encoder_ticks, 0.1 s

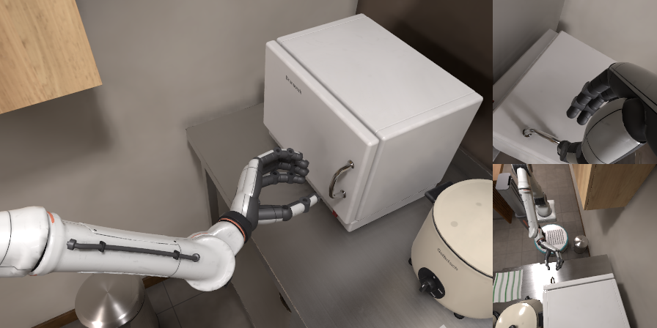R joints 93 13 120 -35 -53 -37, 139 -707 1118, -13 -98 -18, 99 -13 -1, 40, tips 21 36 177, 30 97 178, 6 97 178, -18 98 173, -40 100 155. Torso joints 521. Camera -303 -351 1802, 60 -30 -74, -46 -89 -1
3102,2200,3417,1649,1448,1630,40,21,36,177,30,97,178,6,97,178,-18,98,173,-40,100,155,521

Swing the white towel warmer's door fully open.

3107,2240,3379,1646,1444,1633,29,21,41,177,30,90,178,6,92,178,-18,93,173,-39,96,155,521
